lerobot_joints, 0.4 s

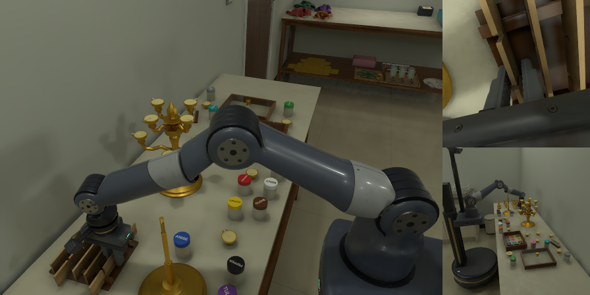R joints -13 72 41 0 67 -77, 677 145 23, -1 0 -100, 100 0 -1, 17. Torso joints 507. Base. Camera 263 566 729, 24 -79 -57, -96 -29 0
{"j1.pos": -13.2, "j2.pos": 71.6, "j3.pos": 41.3, "j4.pos": -0.2, "j5.pos": 67.3, "j6.pos": -76.8, "grip.pos": 15, "t1.pos": 507.2, "forward.pos": 0.0, "left.pos": 0.0, "turn_left.pos": 0.0}

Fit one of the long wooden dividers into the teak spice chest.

{"j1.pos": -13.2, "j2.pos": 71.6, "j3.pos": 41.1, "j4.pos": -0.2, "j5.pos": 67.6, "j6.pos": -76.8, "grip.pos": 0, "t1.pos": 507.1, "forward.pos": -0.1, "left.pos": -0.1, "turn_left.pos": 0.0}
